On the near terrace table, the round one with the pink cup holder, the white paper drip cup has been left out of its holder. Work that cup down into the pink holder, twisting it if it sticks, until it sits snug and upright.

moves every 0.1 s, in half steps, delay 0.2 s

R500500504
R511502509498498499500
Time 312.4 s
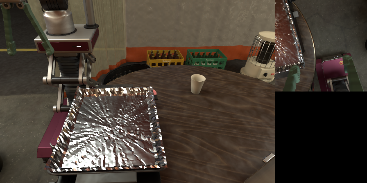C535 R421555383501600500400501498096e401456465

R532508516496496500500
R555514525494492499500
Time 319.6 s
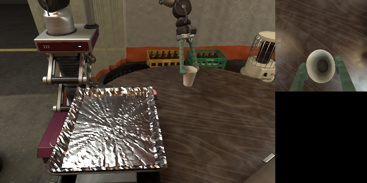C535 R554598435517590460407500462059e477491496

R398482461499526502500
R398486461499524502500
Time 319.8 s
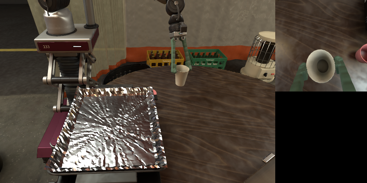C535 R544596430513591460404501471058e473485495

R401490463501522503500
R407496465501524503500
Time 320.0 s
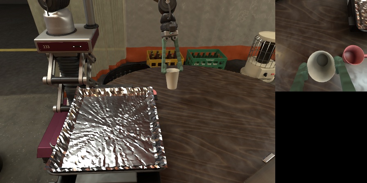C535 R533594425509590458402501480058e470480495

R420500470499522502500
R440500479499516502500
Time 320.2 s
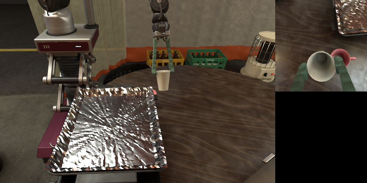C535 R522594421505591458401500489058e467477494

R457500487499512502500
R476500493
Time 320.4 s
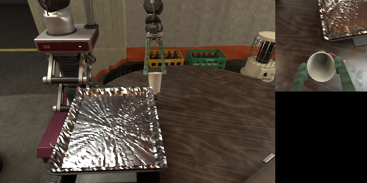C535 R516594418503591458400500495058e466476494

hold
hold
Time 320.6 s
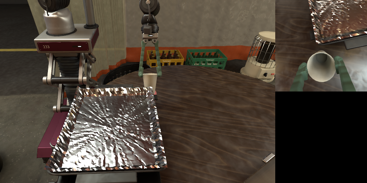C535 R513594417501591458400500497058e465475493

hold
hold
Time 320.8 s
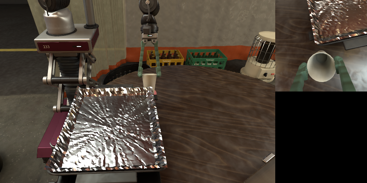C535 R513594417501590457400500497058e465475494

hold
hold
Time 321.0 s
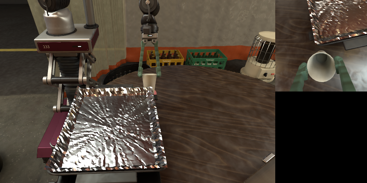C535 R513594417501590457400500497058e465475494

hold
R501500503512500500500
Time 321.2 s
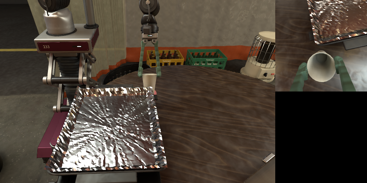C535 R513594417501590457400500497058e465475494

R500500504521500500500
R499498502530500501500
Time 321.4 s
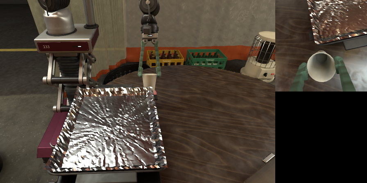C535 R513595417501592460400500497058e464475491

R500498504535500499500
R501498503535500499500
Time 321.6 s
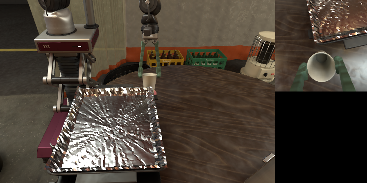C535 R513594417500595470400499497058e461476484

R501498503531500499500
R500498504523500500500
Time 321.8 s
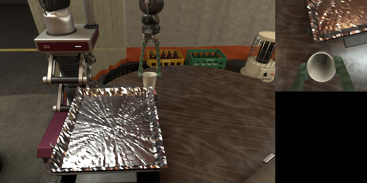C535 R513594417500598483400499497058e457478476

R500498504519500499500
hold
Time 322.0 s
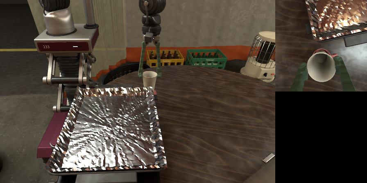C535 R513594417500600492400500497058e455480471

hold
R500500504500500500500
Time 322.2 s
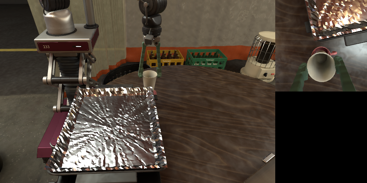C535 R513594417500600496400500497058e455481468

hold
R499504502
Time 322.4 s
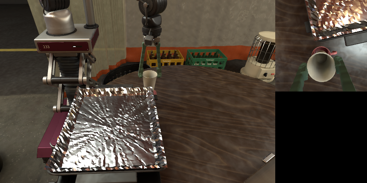C535 R513594417500600496400500497058e455482468

R500520504
R500540504
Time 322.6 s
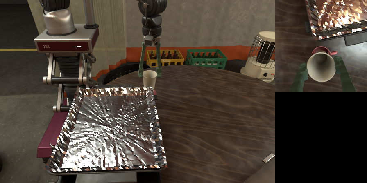C535 R513594417500600497400500497058e455482468

R499550502
R499546502
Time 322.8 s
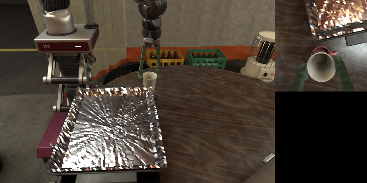C535 R513599417500600497400500497058e456484467

R500538504
R500530504500500500503
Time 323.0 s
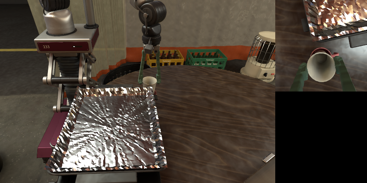C535 R513604417500600497400500497058e457487466

R501524503
R499518502
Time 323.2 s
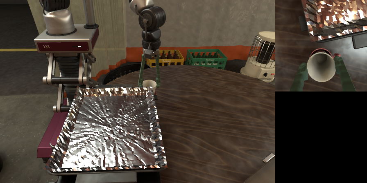C535 R513608417500600497400500497060e458489466

R498514503
R500514504
